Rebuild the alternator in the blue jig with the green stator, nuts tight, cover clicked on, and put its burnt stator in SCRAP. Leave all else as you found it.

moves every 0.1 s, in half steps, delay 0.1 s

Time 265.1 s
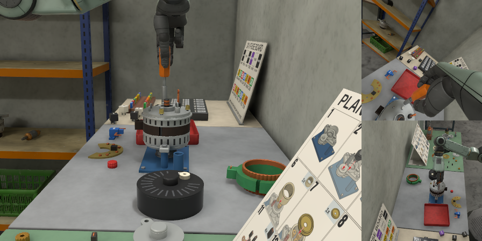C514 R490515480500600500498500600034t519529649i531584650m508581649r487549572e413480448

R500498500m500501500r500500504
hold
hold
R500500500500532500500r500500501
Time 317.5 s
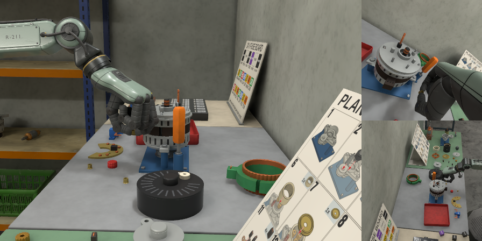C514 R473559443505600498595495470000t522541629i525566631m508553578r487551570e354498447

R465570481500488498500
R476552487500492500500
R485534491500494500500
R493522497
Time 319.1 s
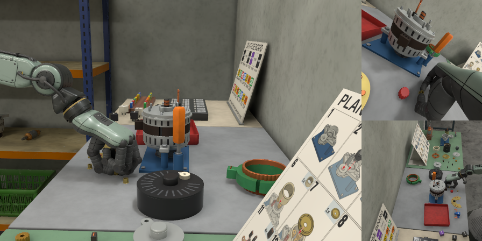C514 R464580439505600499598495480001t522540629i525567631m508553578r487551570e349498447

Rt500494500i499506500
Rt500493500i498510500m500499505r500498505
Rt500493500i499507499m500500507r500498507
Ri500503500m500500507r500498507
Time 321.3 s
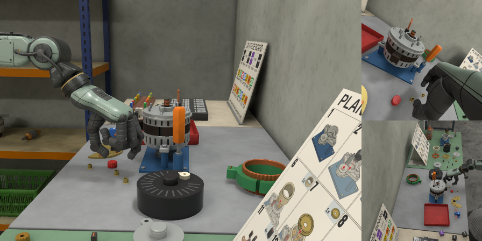C514 R464566439505600499598495480040t523521645i523599649m506560621r487548580e346498447

Rt497474500i506514499m502548517
Ri504507499m502529502
Rm501512500
Rm500507500
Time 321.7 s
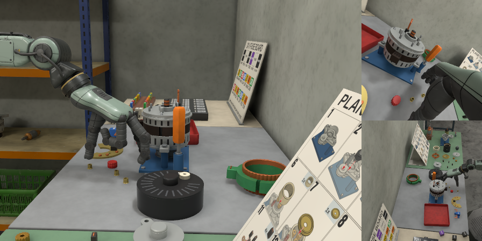C514 R464566439505600499598495480115t520488648i530624649m508622650r487548580e346498447

hold
R502494500500498500500t500508501i500497501m500496500
R505482505500496498500t500509501i500495501m500495500
R510462512499492494500
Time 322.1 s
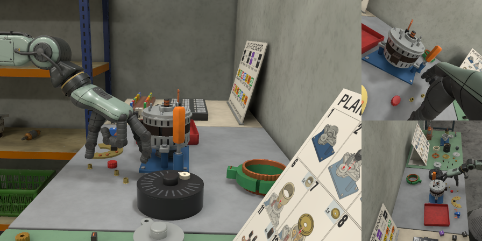C514 R465565439505600499598495481112t520492648i530623650m508623650r487548580e346498447

R517440519500488492500i500497500m500496500
R522422525500484490500i501502498m500496500
R523414527500482488500i501504498m500496500
R525414529500480488500i501505498
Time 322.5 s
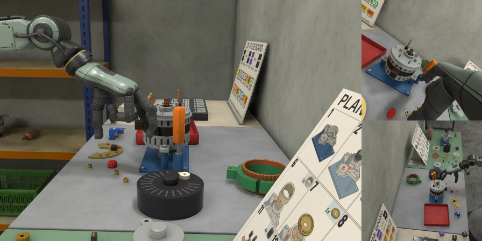C514 R469551443513599499599487491101t520496649i530614652m508618650r487548580e346498447

R528416532501480486500i500505498
R537426540501480486500i500506498
R547446552503478486500t500504501i500508498m500499500r500500499
R551468555503480486500t499500500m500500499r499500500
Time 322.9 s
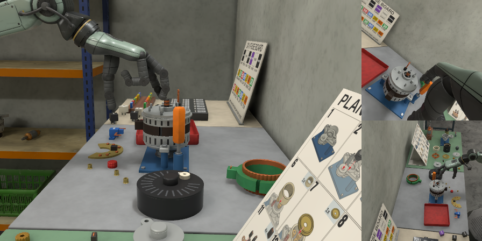C514 R477533452523597502597477506100t520496649i530614652m508616650r487548580e348498447

R546490548500484490500t500499500i500503498r500500501
R534502537500488492500i500499499r500500501
R522506525501492494500t500499500i500498499m500500501
R510504512t500501500i500502500
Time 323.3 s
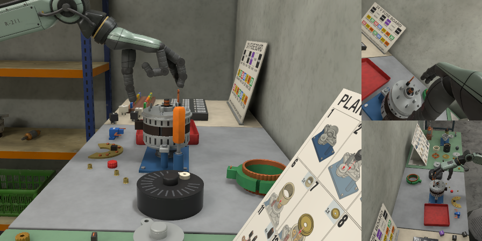C514 R486531461529596505594470517102t520496649i530618650m508616649r487548580e356498447

R503500505t499500500i500498500
Rt500499500
R500502500t500499500
hold
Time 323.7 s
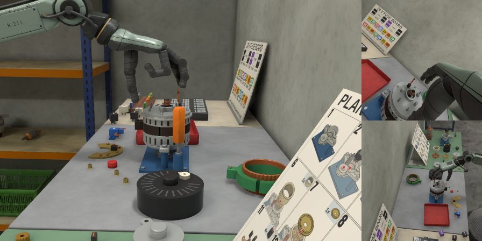C514 R487531462530595505594470518101t519496649i530616650m508616650r487548580e357498447

hold
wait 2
R499512504
R498524508
R498534510
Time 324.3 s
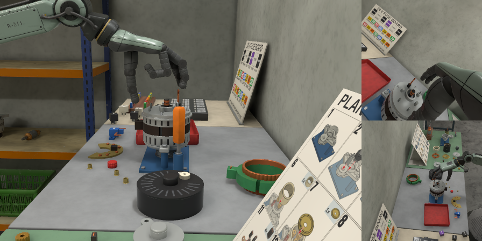C514 R487533463530595505594470518101t519496649i530616650m508616650r487548580e357498447

R498538508
R499540504
R500536502
R500528500
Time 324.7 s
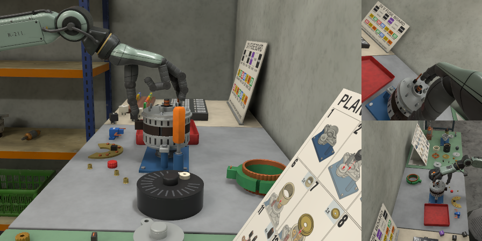C514 R486541464530595505594470518101t519496649i530616650m508616650r487548580e356498447

R500520500
R500510500
hold
Ri501500500
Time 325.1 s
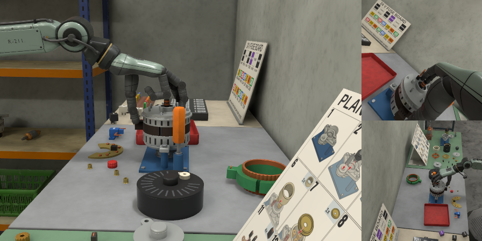C514 R486545464530595506594470518102t519496649i530616650m508616650r487548580e356498447

Rt500503500i501497500m500497500
Rt500507500i500493500m500494500
Rt500509500i500490500m500491500
Rt500510500i500489500m500490500
Rt500510500i500490500m500489500
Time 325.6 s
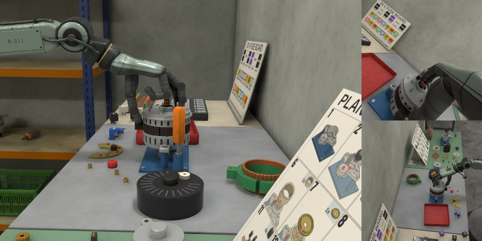C514 R486545464530595506594470518085t519504649i530608650m508608650r487548580e356498447

Rt500499500i500499500m500500499
Rt501511500i500495500m500497499r500500498
Rt501524499i499489500m500491498r500500496
R498500500t502532497i499484500m500486498
Rr500500496
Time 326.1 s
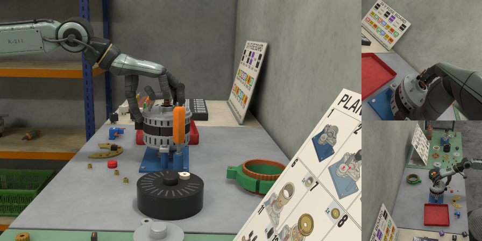C514 R486545464530595505594470518078t519508649i530606650m508604649r487548577e356498447

Rt503532496i499479499m499486499r500500497
Rr500500497
Rr500501497
hold
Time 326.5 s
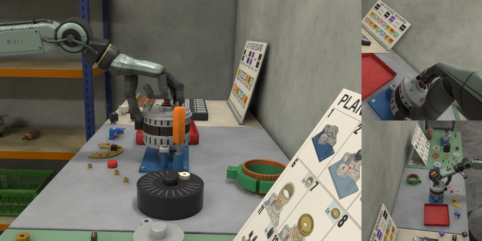C514 R486545464531595505593469518077t519509649i531606650m509602649r487548573e356498447

Rr500501497
R500500500500500500500
R500496500498500498500r500501497
R500494500497500495500
R500490500497500495500
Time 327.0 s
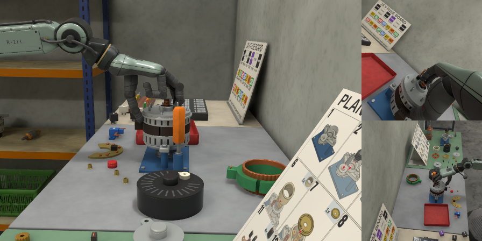C514 R486545464531595505593468518076t519509649i531607650m508602649r486550569e355498447

R500486500497500495500r500502499
R500482500
R500482500
hold
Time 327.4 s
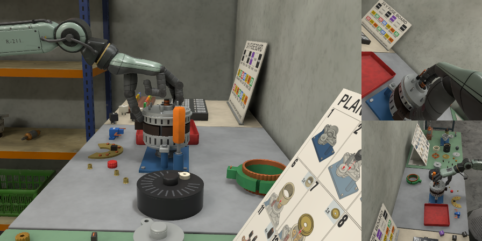C514 R486544464533594502592467519076t520509648i531606650m508601650r486552568e354498446

hold
hold
hold
R500488500
R500482500
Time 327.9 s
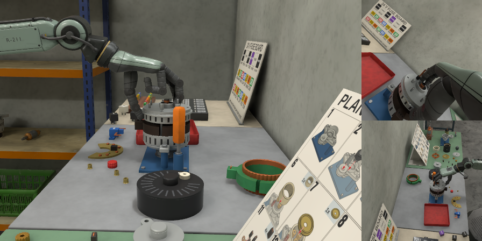C514 R487543464533594502592467519076t520508648i531606650m508601650r486552567e355498446

R498476500
R498474500
R498476500
R498472500
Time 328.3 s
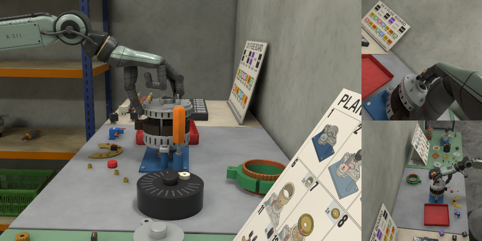C514 R487540464533594502592467519076t520508648i531606650m508601650r486552567e355498446

R498468500
R498468500
R496470499
R496470497
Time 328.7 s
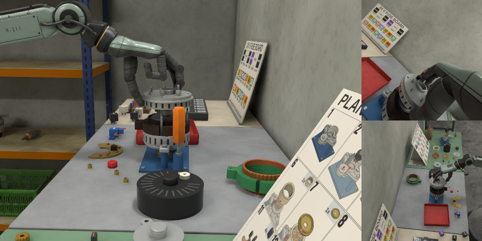C514 R487534464534594503592466519076t520508648i531606650m508601650r486552567e355498447

R495470493
R491476484
R475478461
R460476435
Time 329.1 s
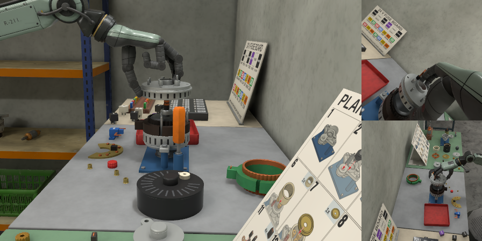C514 R486528463534594502592466519076t520508648i531606650m508601650r486552567e354498446

R450484419
R446502412
R447528416
R452552422500502500500
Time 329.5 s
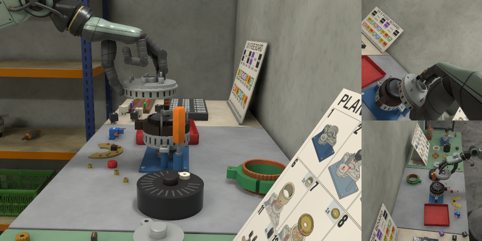C514 R475526446534594503592466519076t520508648i531606650m508601650r486552567e346498448

R457568427
R456572431
R458572431
R456572431
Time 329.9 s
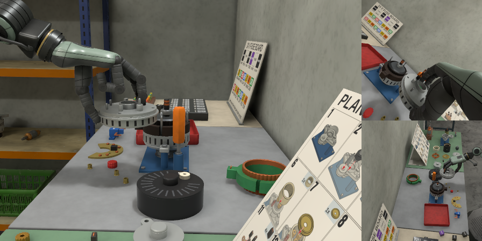C514 R466539430535594503592465519076t520508648i531606650m508601650r486552567e341497453

R456572431
R458572433
R461568436
R465560440
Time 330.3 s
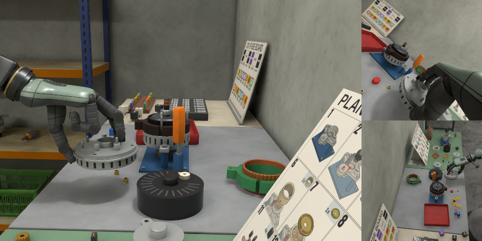C514 R456556415535594503592465518076t520508648i531606650m508601650r486552567e344497456

R471548452
R478536467
R487524483
R495518495
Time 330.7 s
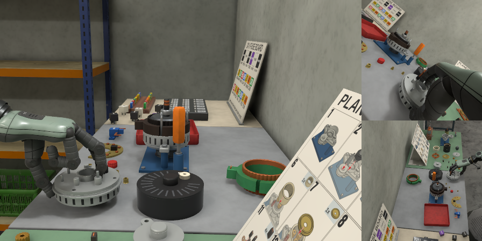C514 R450567404535594503592465518076t520508648i531606650m508601650r486552567e349498454

R498514498
R500510500
R500504500
hold
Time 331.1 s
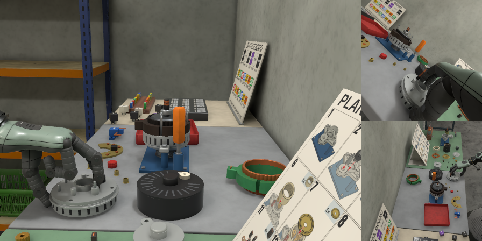C514 R449571403534594503592466518076t520508648i531606650m508601650r486552567e350498453

hold
R500498500
hold
hold
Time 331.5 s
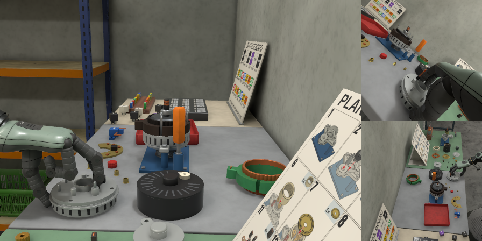C514 R449571403533594503592467518076t520508648i531606650m508601650r486552567e350498453

hold
R500500500500500500500t501520499i499488500m500493499
Rt500503500i500498500m500499500
Rt500499500i500501500m500501500
hold
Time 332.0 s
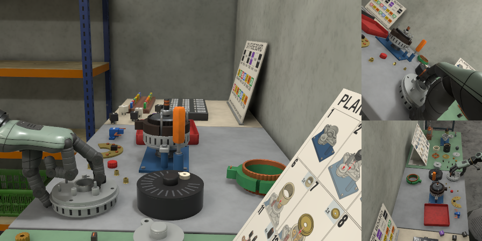C514 R449571403533594502593467518078t520508648i531607650m508602650r486552567e350498452

Rt500499500
Rt500499500i500501500m500501500
Rt500495500i500503500m500504500
Rt500491500i500507500m500509500r500498505
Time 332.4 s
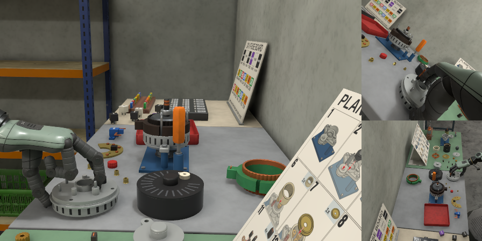C514 R449571403533594502593467518080t520507648i531609650m508604650r486552567e350498452

Ri500507500m499510500r500499506
Rt500491500m499508499r500499506
R500500502i500499500m500501500r500499506
R500492502500500498500i500496500m500498500r500498505
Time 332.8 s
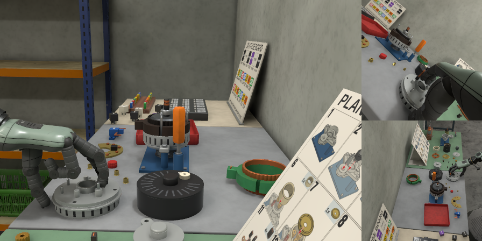C514 R449570403533594502593467518095t520501649i531616650m508614650r487551574e350498453

R500478502i500496500m500497500r500498504
R500464500t500502500i500497500
R500454500t500504500
R500446502r500500501
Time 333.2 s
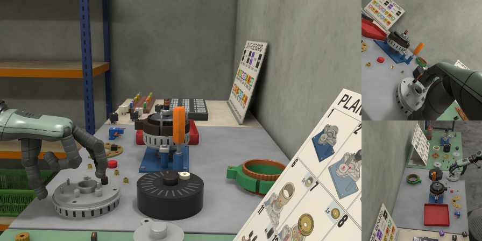C514 R449564403534594502592466518094t520499649i531612650m508611650r487548579e349498454

R506446509
R521460527
R532476543
R535490550
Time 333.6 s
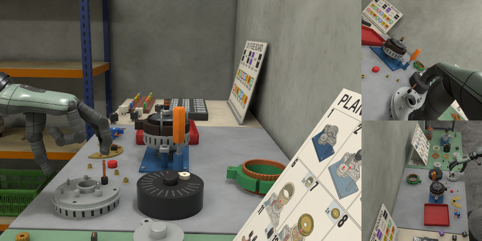C514 R452554407534594502592466518091t520501649i531611650m508611650r487548580e347498456

R532498545
R523500531
R513500517
hold
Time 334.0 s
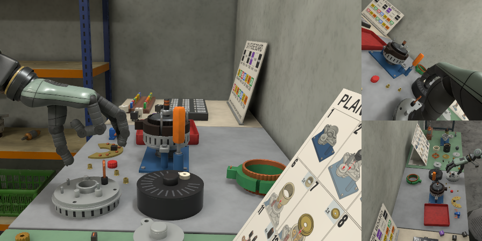C514 R458554415534594502592467518091t520501649i531611650m508611650r487548580e344497455

R502500502
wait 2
Ri500501499
Rt500491499i500511496m500506498r500500504
Rt499476494i498523491m499520493r499506524
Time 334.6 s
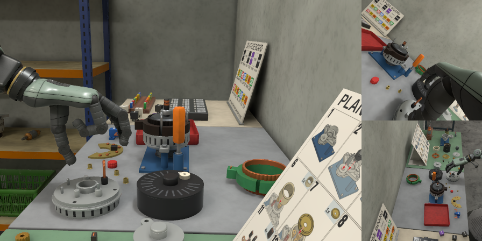C514 R459554416534594503592466518092t520501649i531612649m508611650r487548580e344497455

Rt499464486i497532485m498531487r496543552
Rt502467480i497528483m498530484r494588543
Rt498480484i498520486m498524484r497596513
Rt500492490i500511491m499514490r502562490
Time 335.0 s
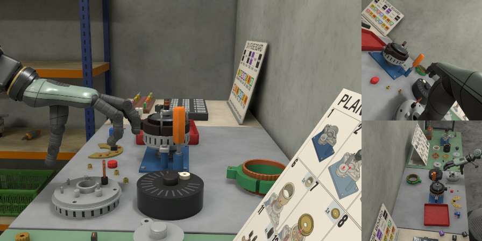C514 R459554416534594503592466518115t520461632i527648632m506646634r481613637e344497455

Ri500505496
Rr502508495
R502496502500502500500t500503502i500497503m500497503r500498503
R508488514502506500500t500506506i500494507m500493507r500493507
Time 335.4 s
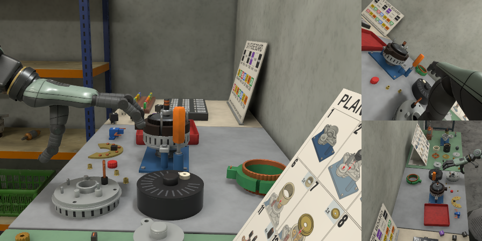C514 R459554416534594502592466518115t520457626i527655626m505655627r484655624e344497455

R515480525502512502500t500509509i500491509m500491509r500489509
R522472535501516506500t500511509i500489509m500490509r500489509
R525466539503520507500t500511508i500489508m500489508r500490508
R527466542503520505500t500509506i500489508m500489508r500496504
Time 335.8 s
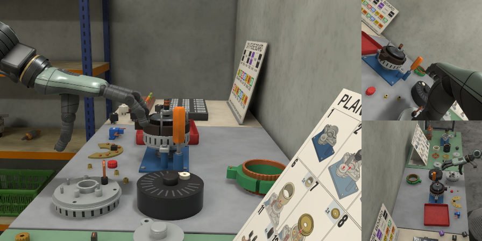C514 R462549422531595500595469508115t520468636i527644637m505644638r484642635e341497455

R527466542503520505500i500495504m500495504r500496503
R527464542503520505500t500504502i500496503m500496503r500496502
R527464542503520505500t500503501
R528464544503522507500t500499500i500496502m500497501
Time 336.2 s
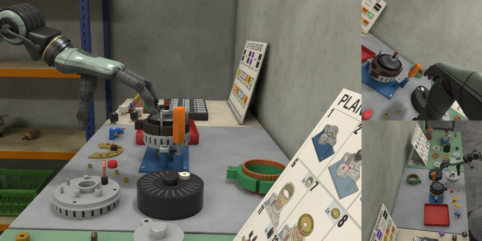C514 R468541431527596498596473493115t520477642i527636643m505636644r484636639e340497451

R532462547503524507500t500493496i500499500m500499500r500501500
R535462550503524507500t500499500r500500501
R540472559502526509500t500507502i500498501m500499500
R546482568504530509500t500518506i500492503m500496501
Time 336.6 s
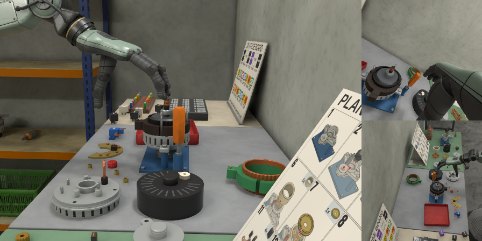C514 R475533441521598495594479475115t519474641i527634644m505634645r484636640e347498447

R550496577504532509500t500500499i500501500m500501500
R554504582504534509500t500495498
R550508577504532509500t500493498
R544510568504526509500
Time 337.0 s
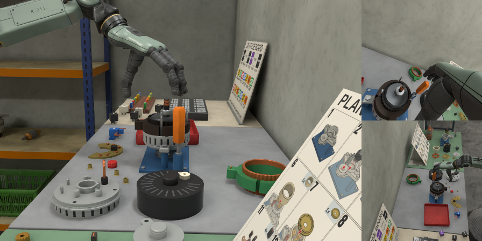C514 R486533458513599494586486451115t519479642i527634644m505634645r484635641e366498449

R531508549503518507500
R519504528502512502500
R510502514502506502500
hold
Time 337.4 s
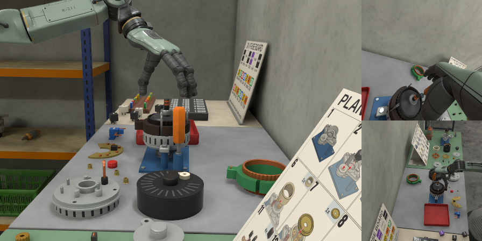C514 R492534468508599494579490440115t519478642i527634644m505635645r484635641e380495456

hold
hold
hold
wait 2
R500512500
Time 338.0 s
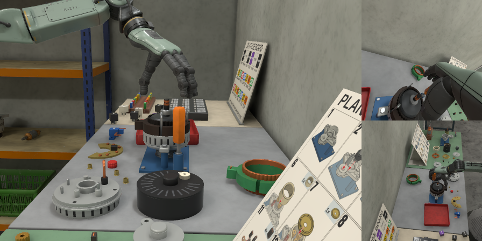C514 R492534468507600494579491440115t519478642i527634644m505635645r484635641e381494456

R502528502
R505550505
R505564507
R503560507
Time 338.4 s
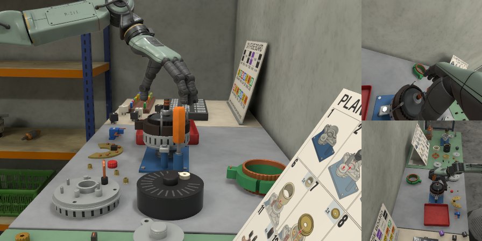C514 R492541468507600494579491440115t519478642i527634644m505635645r484635641e381494456

R503548505
R502540502
R500536502
R498530500
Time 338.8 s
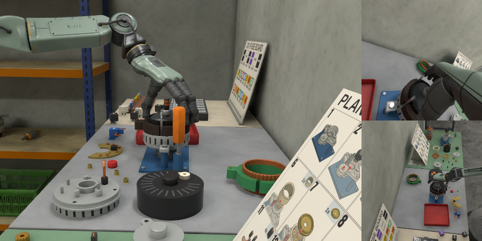C514 R493552469507600494579491440115t519478642i527634644m505635645r484635641e382494457

R500520500
R500510500
hold
hold
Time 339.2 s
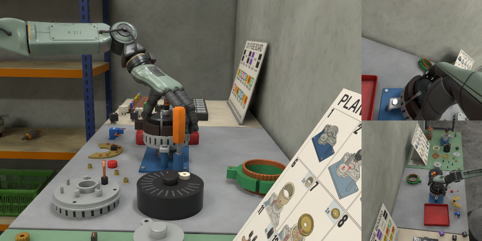C514 R493557469507600494579491440115t519478642i527634644m505635645r484635641e382494457

Rt500502501i500498501m500498501r500497501
Rt500505503i500494503m500495503r500494503
Rt500508505i500491505m500492505r500491505
Rt500510505i500490505m500490504r500490504
Rt500511503i500501499m500489502r500489502
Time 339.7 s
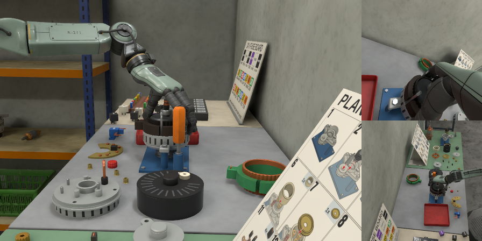C514 R493557469507600494579491440115t519482645i527630647m505630648r484629644e382494457

Rt500504501m500497500r500489500
Rt500518505i500486505m500498501r500499500
Rt500533506i500476507m500493501
Rt501548505i500471506m500488501r500502500
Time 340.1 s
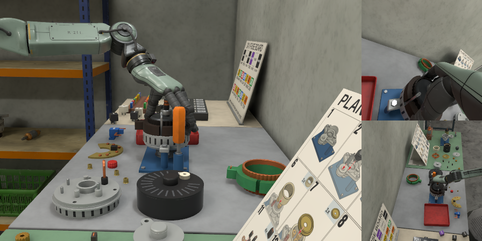C514 R494557469508600494579490439115t520484646i527630647m505625650r484620645e382494457

Rr500493501
Rt500543505i500471507m500487501
Rt500542504i499470507
Rr501495501
hold
